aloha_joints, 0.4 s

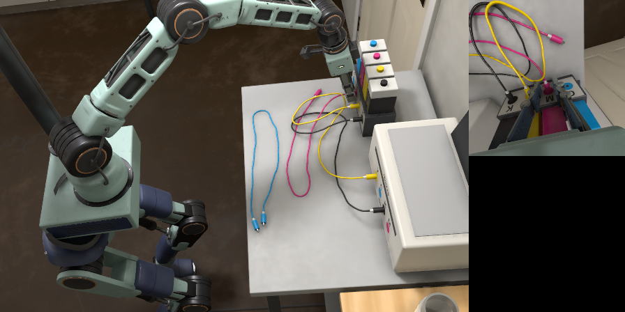R joints -31 55 -19 64 12 49 20, 696 231 862, 27 -1 -96, 8 100 1, 30. Torso joints 300. Camera 413 -670 1902, -5 58 -82, 99 -9 -12
[-0.549, 0.955, -0.333, 1.118, 0.211, 0.855, 0.343, 0.21, 0.300]

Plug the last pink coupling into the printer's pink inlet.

[-0.535, 0.902, -0.302, 1.141, 0.198, 0.887, 0.259, 0.21, 0.300]
